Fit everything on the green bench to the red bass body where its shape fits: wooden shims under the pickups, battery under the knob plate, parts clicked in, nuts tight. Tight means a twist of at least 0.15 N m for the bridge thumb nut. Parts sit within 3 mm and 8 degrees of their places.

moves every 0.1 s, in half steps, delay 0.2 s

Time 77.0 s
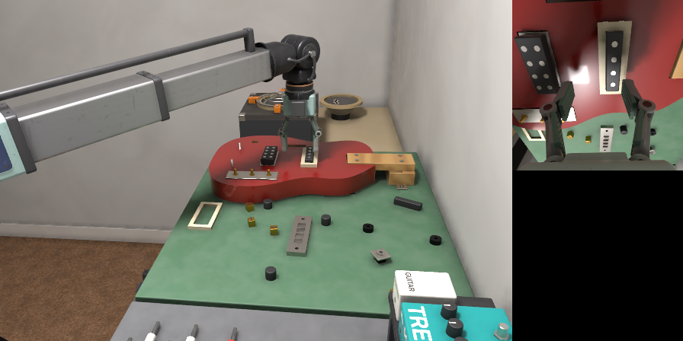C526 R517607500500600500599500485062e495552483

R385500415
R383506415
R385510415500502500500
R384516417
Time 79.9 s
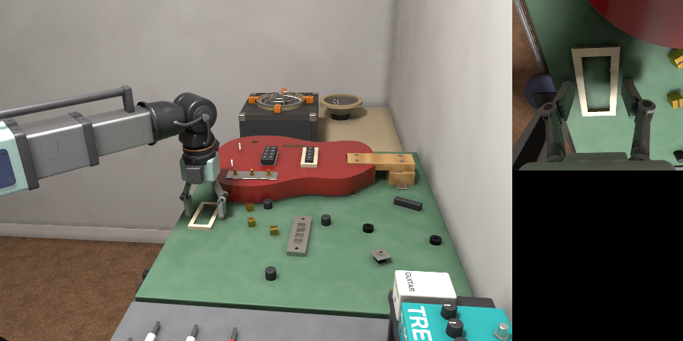C526 R465627463500600500599500483062e446570448

R500500500500500500460
R500500500500500500460
R500500500500500500460
R500500500500500500460
R500500500500500500490
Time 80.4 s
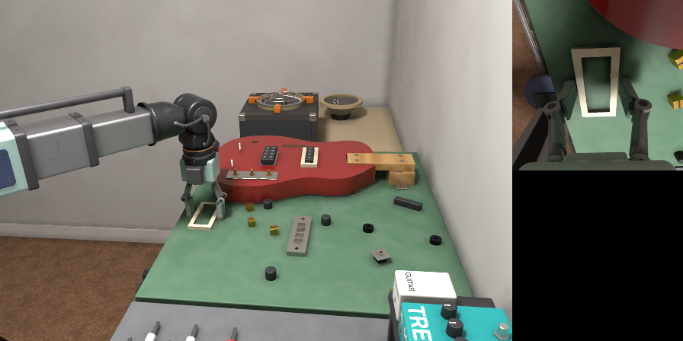C526 R465627463500600500599500483051e446570448

R500500500500500500490
R500494500500500500490
R500482500
R500460500
R500436500
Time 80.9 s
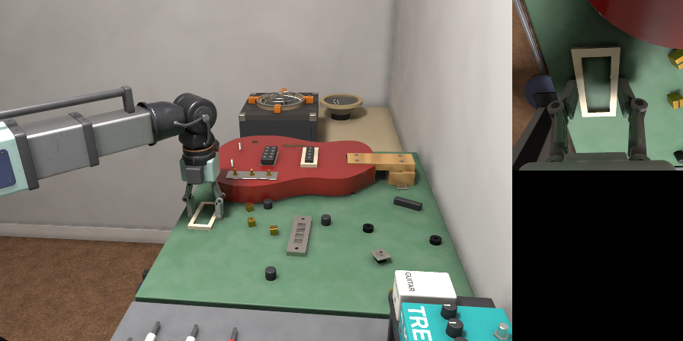C526 R465627463500600500599500483050e446569448

R507416510
R520404527
R539406554500498500500
R558416578
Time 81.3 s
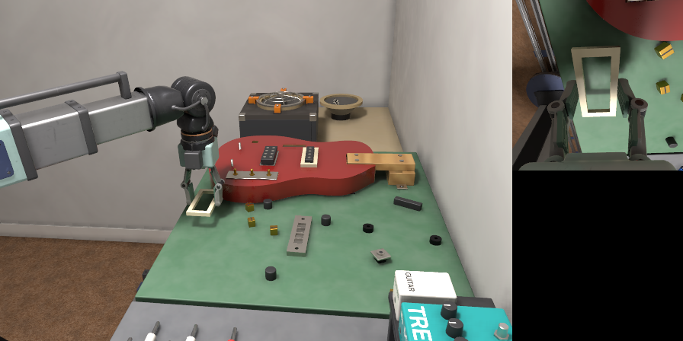C526 R466615464500600500599500483050e447559449

R572432596
R582444609500498500500
R586458613
R589466617500498500500
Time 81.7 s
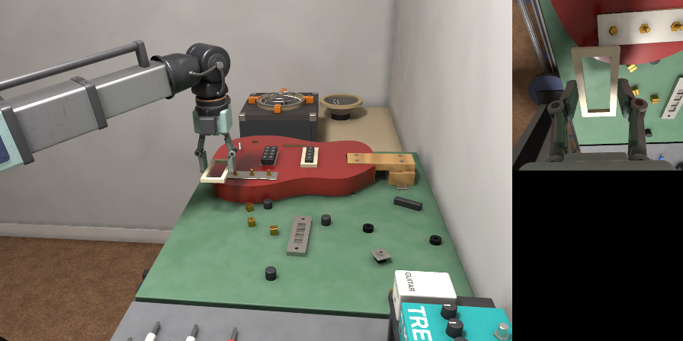C526 R477603478500600500599500484050e457549462

R589478617
R590488619
R584500612501498498500
R575510599
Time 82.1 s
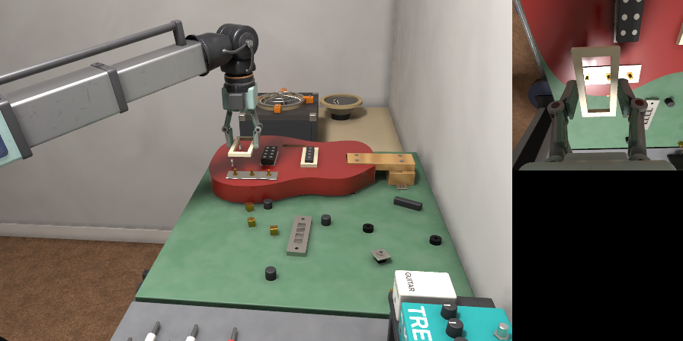C526 R491598496500600499599500485050e472545480

R557524575
R535540547
R517546526
R507546510
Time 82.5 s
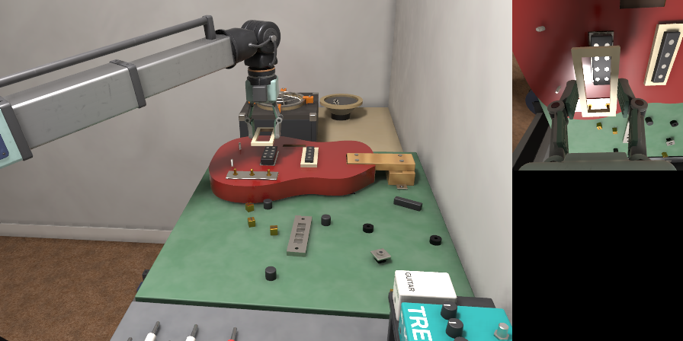C526 R501601510500600500599500486050e482547494

R503536504
R502524501
R500514500
hold
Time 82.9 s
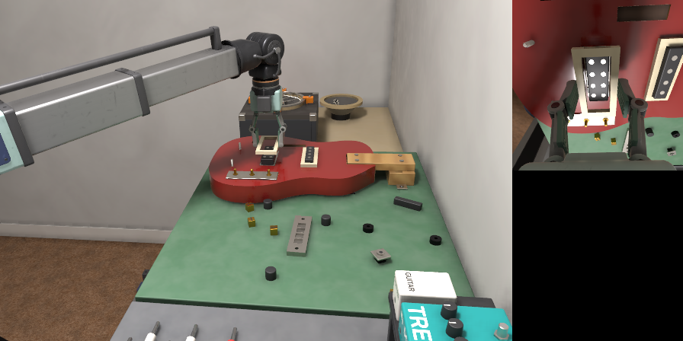C526 R502608511500600500599500486050e483553495

hold
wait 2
R500506500
R502512501
R502518501
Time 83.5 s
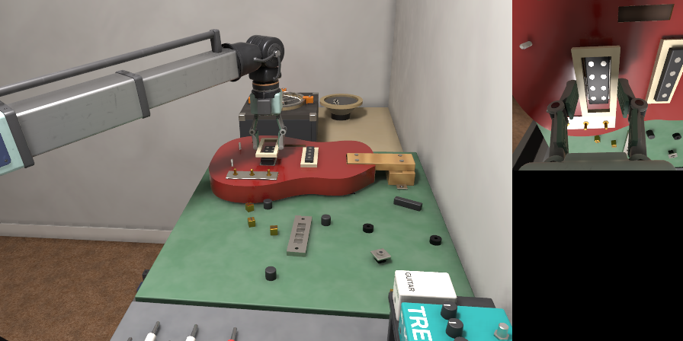C526 R502609511501600500599499486050e483553495

R500520500
R500522500
R500522500
R500524500
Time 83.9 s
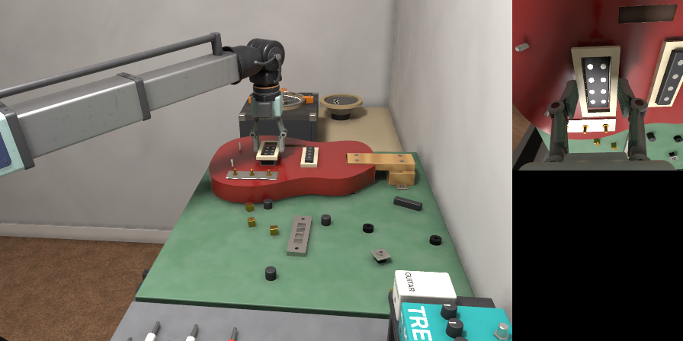C526 R502611511501600500599499486050e483556495

R500524500
R500524500
R500524500
R500530500
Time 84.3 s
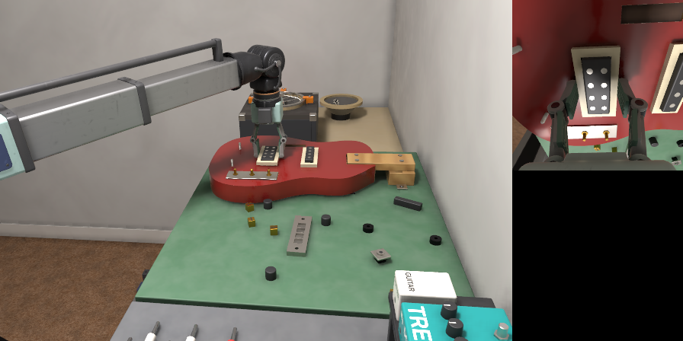C526 R502615511500600500599500486050e483559495

R500534500
R500534500
hold
hold
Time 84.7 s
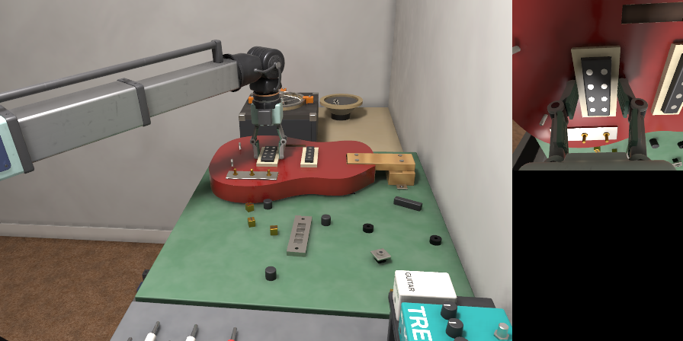C526 R502615511501600500599499486050e483560495

hold
R500522500
R500512500
R500504500
R500498500
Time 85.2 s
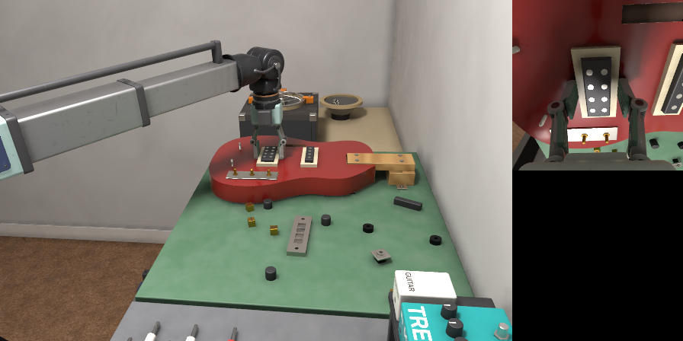C526 R502615511501600501599499486050e483559494

R500496500
hold
hold
R500498500
R500500500499500502510
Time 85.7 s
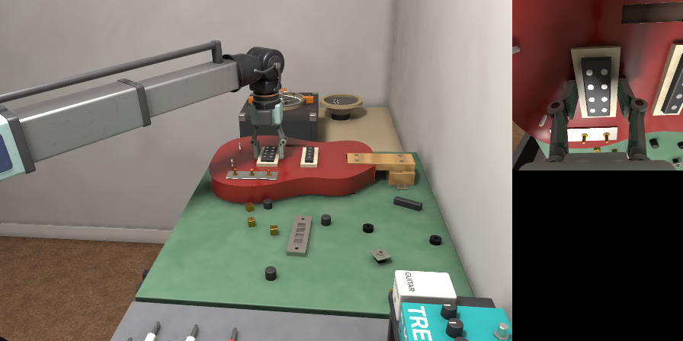C526 R502615511501600500599499486050e483559494

R500500500499500502509
hold
hold
R500500500
R500490500
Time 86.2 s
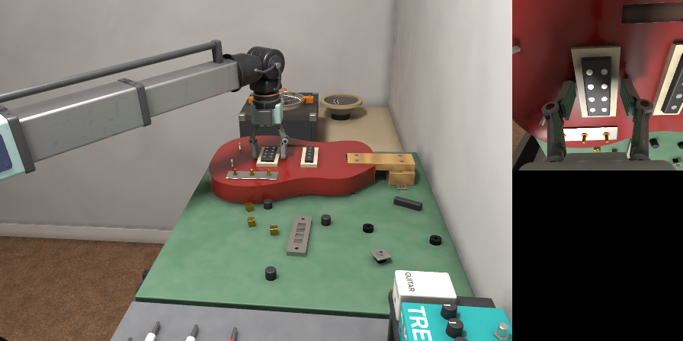C526 R502615511500600500599500486059e483559494

R500476500
R500456500
R501440498
R500440487
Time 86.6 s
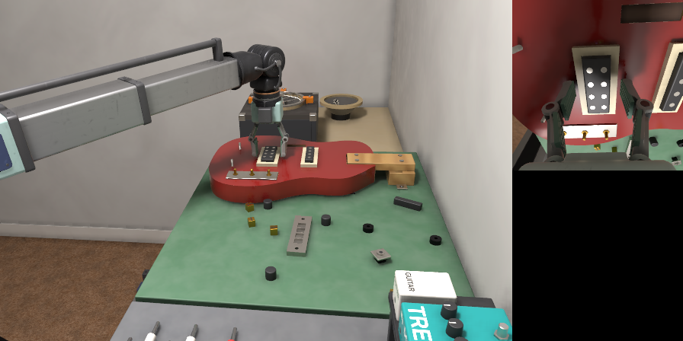C526 R502612511500600500599500486059e483556494

R498452471499496502472
R498470439500488500500
R497484408500478500500
R494500380500472500500
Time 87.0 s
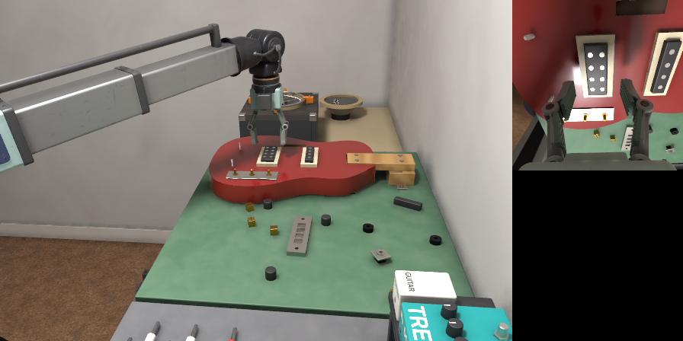C526 R502604507500600500599500488059e483549491

R494512367500468500500
R493522364500466500500
R494532367498466499500
R496540381498470499500
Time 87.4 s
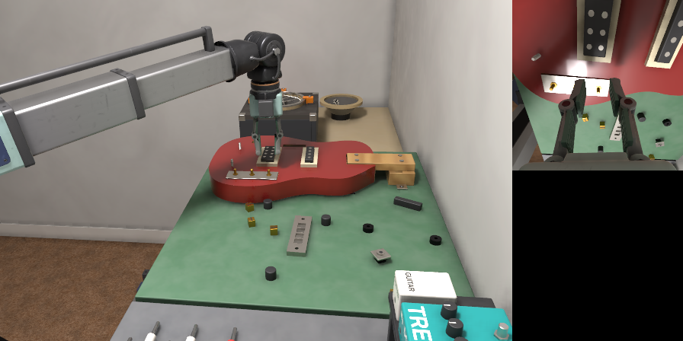C526 R501605488500600500600500504031e481550472

R497546403498476499500
R498552437500484500500
R498554466
R500550487
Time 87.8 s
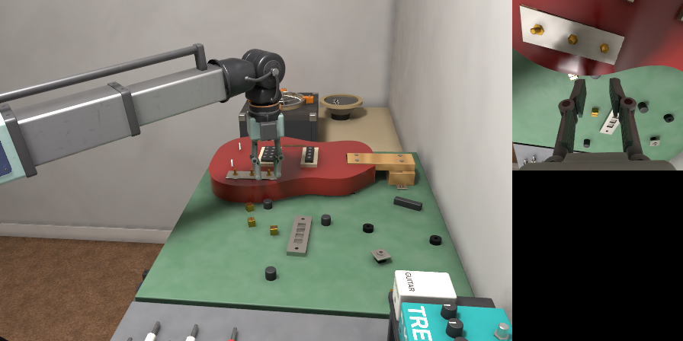C526 R500611471500600500598500519031e479556457

R500540496
R501528498
R500518500
hold
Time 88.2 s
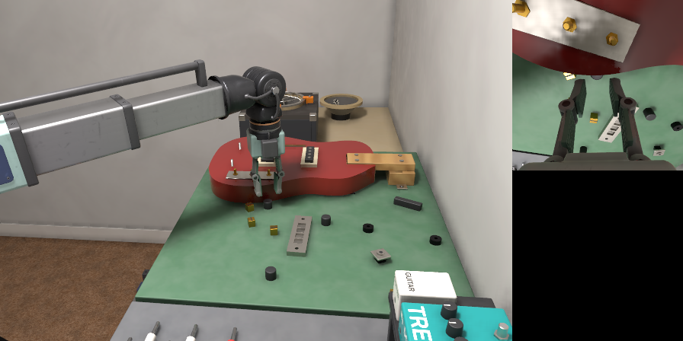C526 R500618469500600500598500520031e479562456

hold
hold
R498508499
R497516501
R497526501
